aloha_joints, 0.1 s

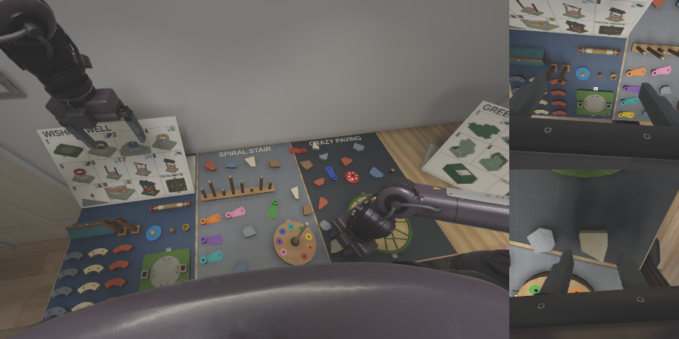R joints 42 85 -84 131 -58 -29 17, 242 -303 55, 0 0 -100, -94 -35 0, 49. L joints 136 43 -133 98 -78 30 136, 497 278 346, 0 0 -100, 0 -100 0, 110. Torso joints 806. Base. Head -8 56. Camera 125 -11 703, 55 -8 -83, -14 -99 0
[2.380, 0.753, -2.315, 1.714, -1.364, 0.532, 2.370, 1.00, 0.725, 1.484, -1.462, 2.286, -1.010, -0.512, 0.290, 0.45, 0.806, 0.000, 0.000, 0.000, -0.139, 0.977]

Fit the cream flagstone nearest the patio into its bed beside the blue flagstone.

[2.380, 0.752, -2.315, 1.712, -1.364, 0.533, 2.369, 1.00, 0.692, 1.446, -1.483, 2.232, -0.952, -0.536, 0.250, 0.45, 0.806, 0.000, 0.000, 0.000, -0.140, 0.977]
